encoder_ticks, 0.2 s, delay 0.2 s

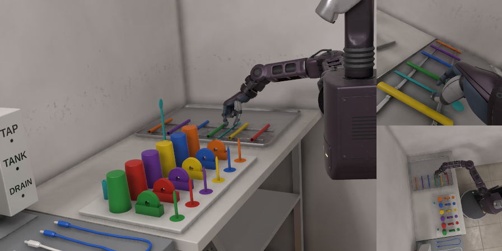R joints 76 99 -87 76 121 -46 -10, 388 -569 36, 12 32 -94, 94 -34 0, 10, tips 13 24 104, 13 55 106, 6 36 62, -8 34 55, -18 33 50. Torso joints 523. Base. Camera 245 1124 555, 17 -94 -29, -99 -15 -9
2913,3180,1063,2912,3425,1528,1933,10,13,24,104,13,55,106,6,36,62,-8,34,55,-18,33,50,523,0,0,2048

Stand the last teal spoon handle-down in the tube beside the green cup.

2904,3174,1031,2907,3455,1562,1905,0,13,30,104,14,46,106,6,37,62,-8,34,55,-18,33,49,523,0,0,2048
